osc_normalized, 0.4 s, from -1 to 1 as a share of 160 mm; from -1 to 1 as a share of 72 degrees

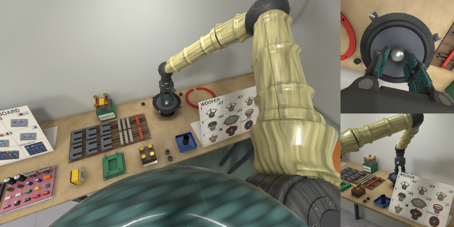R 780 -228 132, 1 0 -100, -2 100 0, 47. Base. Head -19 52. Camera 122 -25 848, 58 -20 -79, -33 -94 0

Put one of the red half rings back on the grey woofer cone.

[0.027, -0.296, 0.314, 0.000, 0.000, 0.000, 0.16, 0.000, 0.000, 0.000, 0.000, 0.000]
